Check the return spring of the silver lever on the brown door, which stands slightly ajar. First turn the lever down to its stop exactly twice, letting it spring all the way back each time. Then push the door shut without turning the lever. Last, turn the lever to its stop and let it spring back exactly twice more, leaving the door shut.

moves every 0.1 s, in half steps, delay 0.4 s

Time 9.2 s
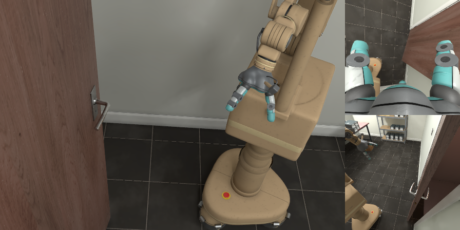C550 R570727455473584453408491538133t500420620i570540620m430540620e638656572

hold
R492500507502500501500t500504500i497498500m503498500
R476502519504498505500t500507500i494496500m506496500
R458504532506496510500t500510500i491495500m509495500
R445506543509496512500t500511499i491495499m509495499
R431508552512496516500t500511499i491495499m509495499
R422512556514496517500t500511499i491495499m509495499
R415518556516496517500t500511500i491495500m509495500
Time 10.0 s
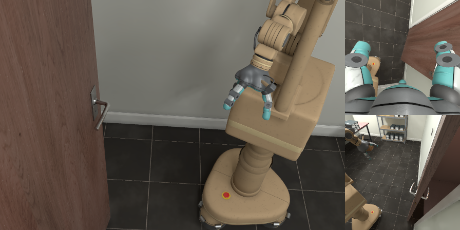C550 R566727458471584455408488537130t500425620i565538620m435537620e638656572

R413522556516494517500t500511500i490494500m510494500
R413524551516494517500t500512500i489494500m511494500
R414528549517496516500t500512500i490494500m510494500
R414534547518496517500t500512500i490494500m510494500
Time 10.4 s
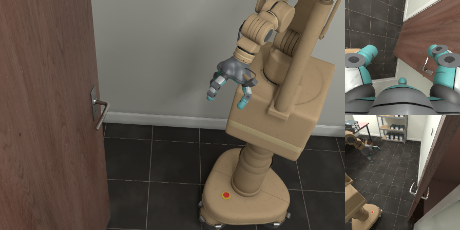C550 R551730469463584461409475532105t500438619i554531619m446531619e639656570

R411538543518496517500t500512500i490494500m510494500
R412542537518496517500t500512500i490494500m510494500
R414548533518496517500t500512500i489494500m511494500
R415554527519494515500t500512500i489494500m511494500
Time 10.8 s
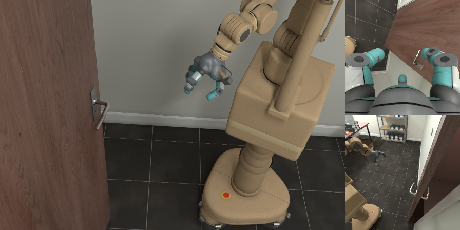C550 R532736480455584469411461525079t500451619i544525620m456525620e635655564

R418558522517494514500t500511500i489494500m511494500
R419562515517496514500t500505500i491495500m509495500
R421566512520496513500t500504500i495497500m505497500
R426568506520496513500i498499499m502499499
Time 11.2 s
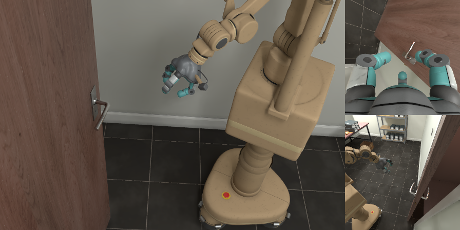C550 R514745488446581478416448515054t500465620i533519620m467519620e624655555

R432570500518496512500t500506498i493496496m507496496
R445564497516498509500t500501500i498499500m502499500
R457552495514498508500t500503499i495497498m505497498
R473534495511498506500t500505497i493496496m507496496
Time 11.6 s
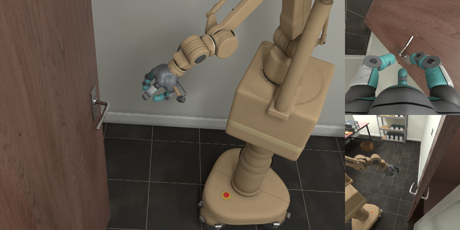C550 R496759491439578486421439504035t500473620i524514620m476514620e607659545

R484520496t500499501i501501501m499501501
R494510499502500501500
Rt500496502
hold
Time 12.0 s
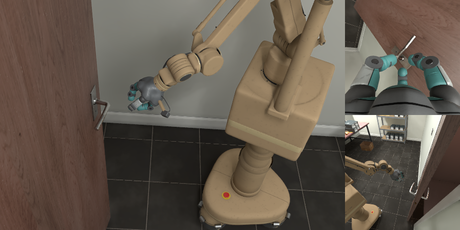C550 R485772491434575494425434495027t500476619i521512619m479512619e591667536

hold
R500498500
hold
hold
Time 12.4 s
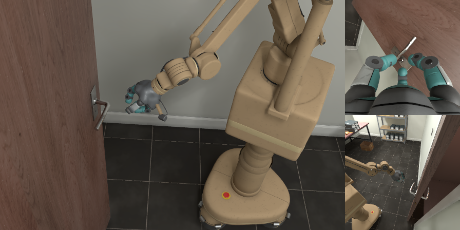C550 R484774490433574495426433494030t500475620i522513619m478513619e588669534

R500498500
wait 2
R499498502
R487498500500504500500
R468496496500508500500
R446496494500510500500
R433496494500514500500
R427498492501516503500
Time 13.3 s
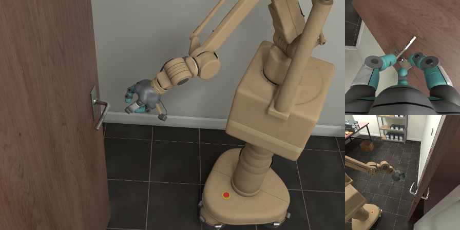C550 R483773490434575495426433494031t500474620i522513620m478513620e588669534

R425500491501516503500
R427506492499516502500
R427512492499516502500
R431522493501516503500
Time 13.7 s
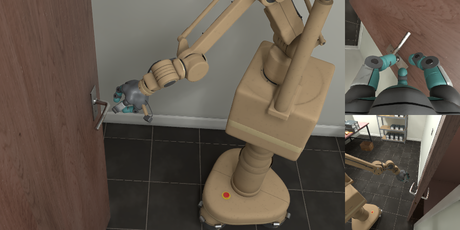C550 R471773489434575501425434501031t500474620i522513620m478513620e583673532

R439532495501516503500
R458536498499512502500
R478538499499508502500
R492550498
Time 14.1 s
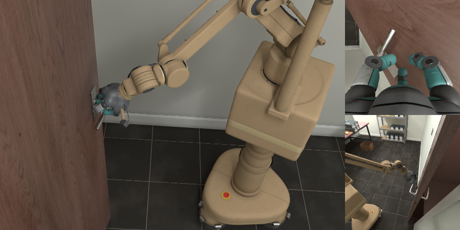C550 R455775487433574509427433510031t500474620i522513620m478513620e573683528

R498562495500502500500
R502564501
R502564508
R501554514t500496502
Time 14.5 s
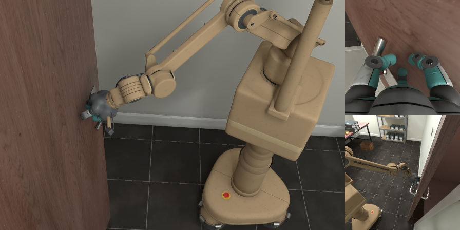C550 R447783487433573514429432516031t500474620i522513620m478513620e565693524

R501542514t500494503
R501526510t500493503
Rt500492504
Rt500491504
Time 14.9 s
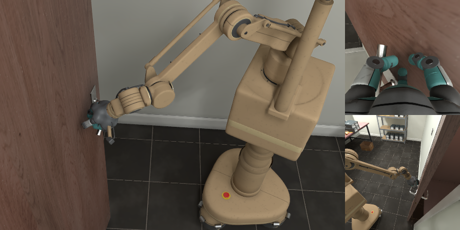C550 R447796487434573515428432516028t500479617i522513620m478513620e561701522

Rt500490504
R500506504t500490504
R500510509t500490504
R501516512t500490504
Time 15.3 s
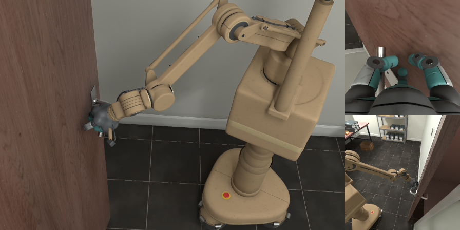C550 R447800488434574515428432517028t500479618i522513620m478513620e560703522

R502518513
R501516512t500491503
R501514512
Rt500489504
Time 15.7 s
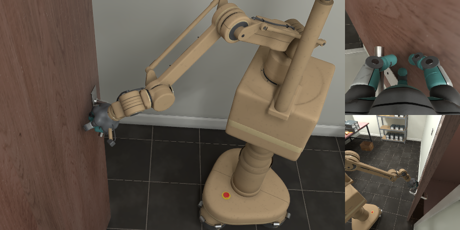C550 R448801489434574515428432517030t500475619i522513620m478513620e560703522

Rt500488504
R497510510t500487505
R497508510t500486505
R495498504t500485505
R492486498t500485505
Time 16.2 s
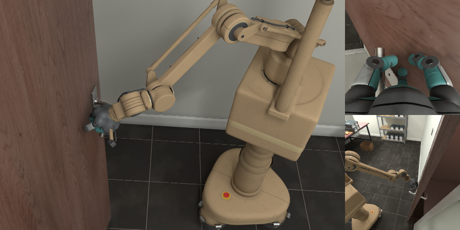C550 R448802489434574515428433517028t500478618i522513620m478513620e559704522

R490464490
R492442485
R496428491t500495501
R500424500t500497501
R504430509t500499500
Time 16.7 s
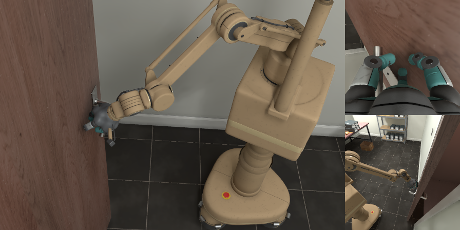C550 R447801489435574515428433517033t500470621i522513620m478513620e560703522

R507442513t500501500
R506462510t500502499
R504482505t500506498
R501506498t500506498
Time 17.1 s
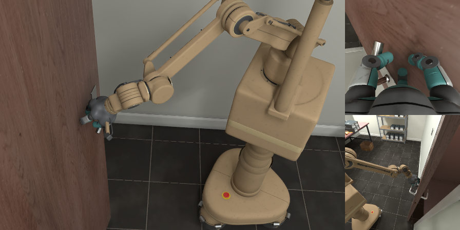C550 R446787486434574515428432517035t500467622i522512619m478513620e563697523

R499528490t500505498
R499552488t500503499
R499570493
R502578505
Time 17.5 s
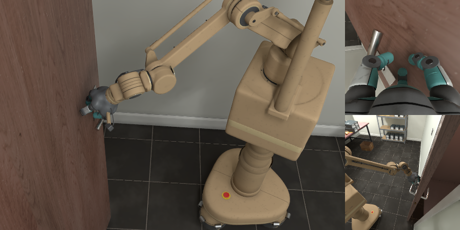C550 R447778488434574515428432516034t500469621i522513620m478513620e566691525

R503582515
R503568520t500496502
R503548520t500494503
R501530519t500493503
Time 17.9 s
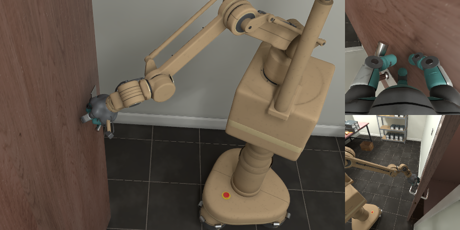C550 R447788486434573515429432516029t500476619i522513620m478513620e563697522

R501520514t500492504
Rt500490504
R499510511502500501500t500487506
R497510514t500485506
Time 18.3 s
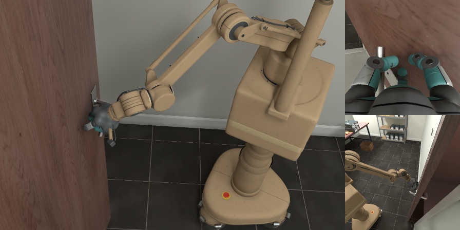C550 R448801489434573515428432516027t500479617i522513620m478513620e559703522

Rt500484507
R495508513t500482507
R493496505t500481507
R489484499t500480507
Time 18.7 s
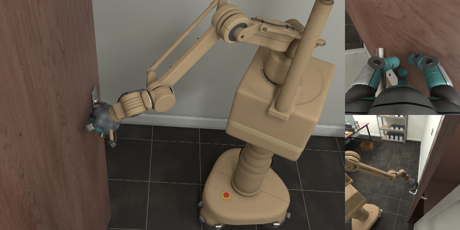C550 R448803489434574515428433517026t500482616i522513620m478513620e559704522

R491466488
R493446483
R497428489t500492502
R500414500t500495501
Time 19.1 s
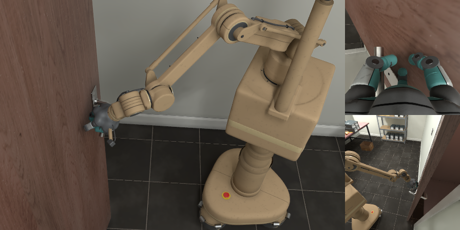C550 R447801490435574515428433517031t500473620i522513620m478513620e559704522

R504414514503498504500t500498500
R505430521502498505500t500501499
R495474509502500505500t500505498
R482516495502500505500t500508497
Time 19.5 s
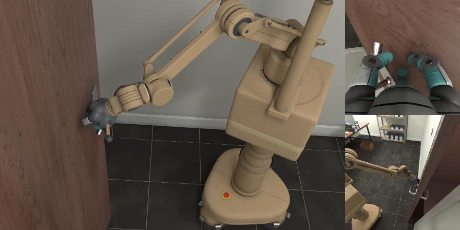C550 R446789486434574515428432517035t500466623i521512619m478512619e562699522

R470524493502496508500t500508498
R462512502501494507500
R459500512502494505500t500503499
R454498514502492505500
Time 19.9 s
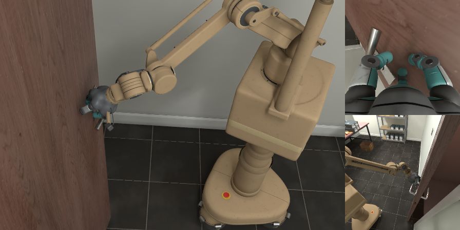C550 R446779489432572516430430516035t500467622i522513619m478513620e566692525

R449500511500490504500
R444500511499490502500
R442500510499490502500
R445500509499490502500
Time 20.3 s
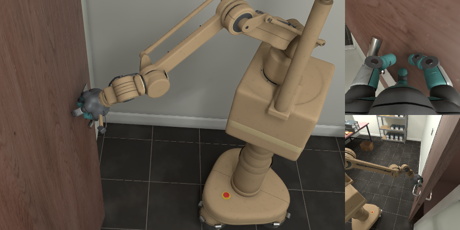C550 R438781489428568514433427512031t500474620i522513619m478513620e562697524

R449498507500490500500
R453498507500492500500
R461498504499492502500
R466498504499494502500
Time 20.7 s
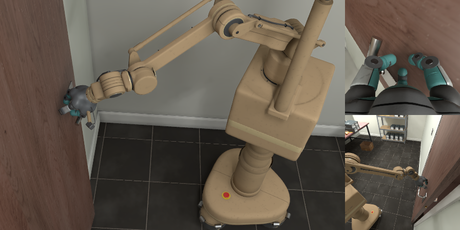C550 R426781491426567508433426508031t500474619i522513620m478513620e557704526

R473498504500496500500
R478500502502496501500
R477500501502496501500
R472502501500496500500
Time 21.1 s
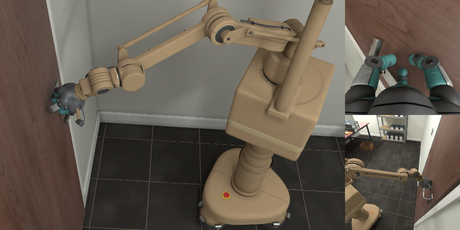C550 R416781492426567504433426504031t500474619i522513620m478513620e552712528

R474502502i503502502
R480502503499498502500m497502502
R487502502499498502500i504503502m496502502
R487502502i505503503m495503503
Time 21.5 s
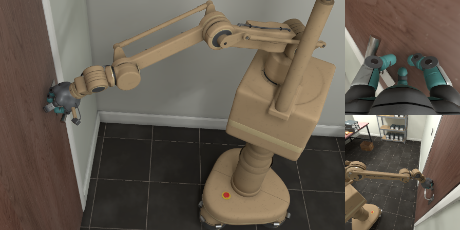C550 R412781492426567502433426501027t500474619i520512618m480512618e550717528

Ri506503503m494503503
Ri506504503
R490502501i507504504m493504504
R502502501i508504504m492504504
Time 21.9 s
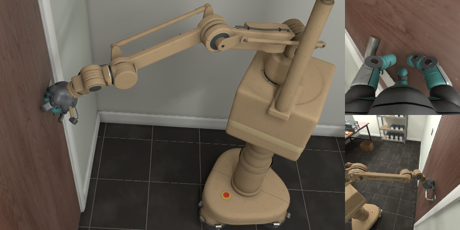C550 R410781492426567501433426501026t500474619i519511618m481511618e549720529

R512500502500502500500i508505504m492505504
R514494503m492505504
R512492502i505503502m495503502
R508526498i499499499m502499499
R502566492i496498498m504498498
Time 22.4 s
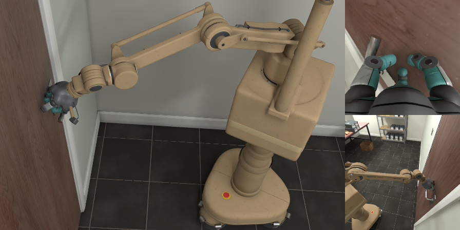C550 R411781493426567501433426501030t500474619i522512619m479512619e549719529

R498588499m505497498
R498588512
R498570521t500496502m502499499
R498550521
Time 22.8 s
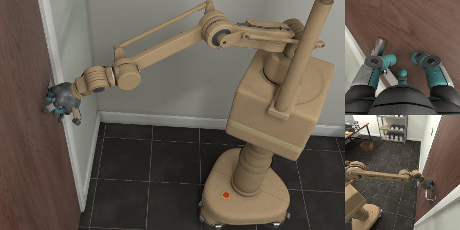C550 R413785493425567501433425501037t500475619i526515621m474515621e550716529

R497532519t500493504
R497520514t500492504
Rt500491504
Rt500489505
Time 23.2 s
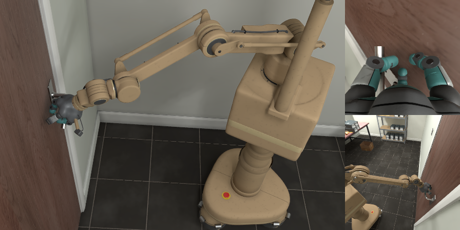C550 R413800494426567501433426501028t500479617i523513620m478513620e547726528

R495510513t500487505
Rt500486506
R494508511t500485506
R491498504t500484506
R488482496t500483506
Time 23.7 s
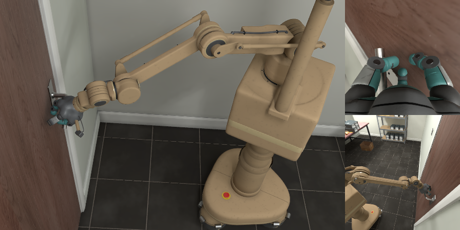C550 R413802495426567501433426502027t500481617i523513620m478513619e547728529

R490460485t500486504
R494442481
R499430490t500495501
R499424502t500498500
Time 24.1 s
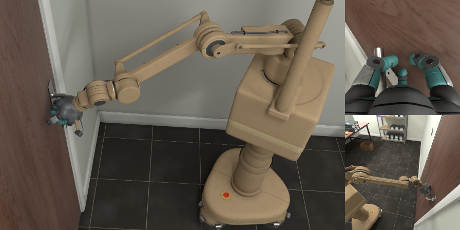C550 R413801495426568501433426502030t500476619i523513620m478513619e547728529

R503430511t500500499
R506446514t500501500
R504464514t500504499
R502480508t500507498
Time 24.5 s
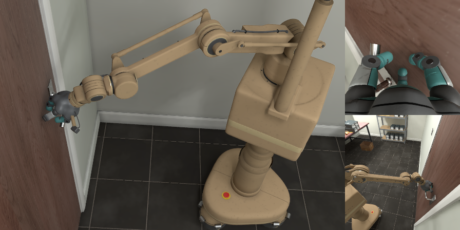C550 R411790492426567501433426502036t500466622i523513620m478513619e548724528

R504504497t500507498
R506528489
R507552488
R504570493
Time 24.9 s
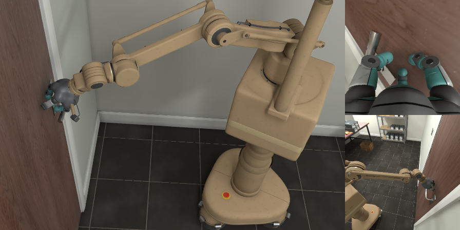C550 R412778494426567501433426501035t500467622i522513619m478513619e550715530

R501580503
R500584513
R497570519t500495502
R494548520
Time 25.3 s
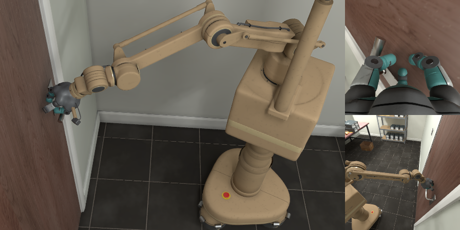C550 R413784492426567501433426501031t500474620i522513619m478513619e550717529

R494530520t500492503
R496520516t500491504
R496514512t500491504
R495512513t500489505
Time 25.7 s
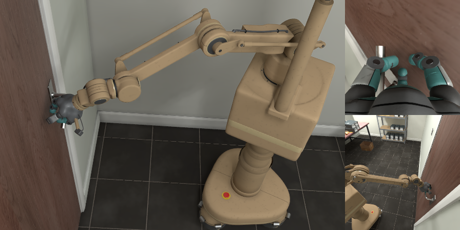C550 R413799494426567501433426501027t500479617i522513619m478513619e547725528

Rt500487505
Rt500485506
R494508511t500484506
R491498504t500483506
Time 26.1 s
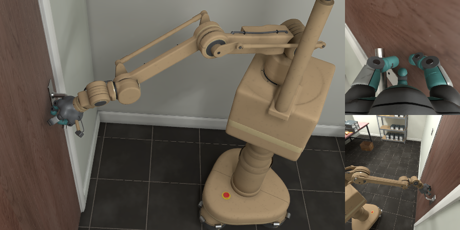C550 R413802495426567501433426502027t500481617i522513619m478513619e547727529

R488482496t500483506
R489464487t500485505
R493446483
R498428492t500495502
R499418502t500498501
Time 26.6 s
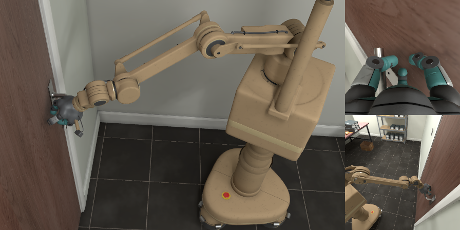C550 R413801495426568501433426502030t500476619i522513619m478513619e547728529

R504420514t500501500
R508432518t500502499
R520446522t500505498
R530460521t500507497
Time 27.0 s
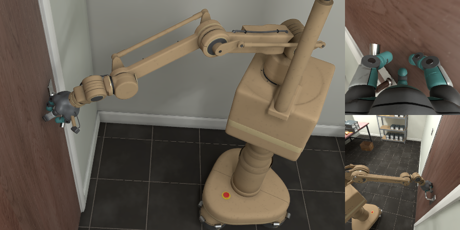C550 R411790492426567501433426502037t500465623i522513619m478513619e548724528

R525478513t500507498
R509492505
hold
hold
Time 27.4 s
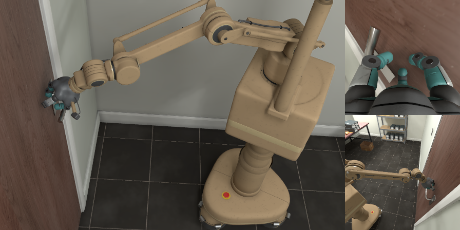C550 R413776495426567501433426501035t500468622i522513619m478513619e552711530

R520498497501500498500t500499499i501501500m498501500
R541498492500500496500t500495499i504503500m495503500
R562496486500500496500t500491500i507504500m493504500
R577496484498500495500t500489500i510506500m491505500
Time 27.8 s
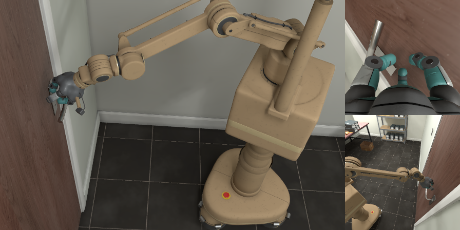C550 R416773497426567501433426501031t500474620i522513619m478513619e554706531

R585496482499500493500t500488500i511506500m489506500
R586498483500500491500t500488500i511507500m489507500
R577498483t500488500i511507500m488507500
R565498485501500494500t500489500i510506500m489506500
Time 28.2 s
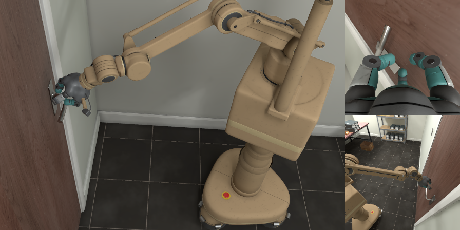C550 R424773495427568501432427501038t500471619i525514619m475514619e557700531

R546498491t500493500
R528500495
R513500498m498501500
hold
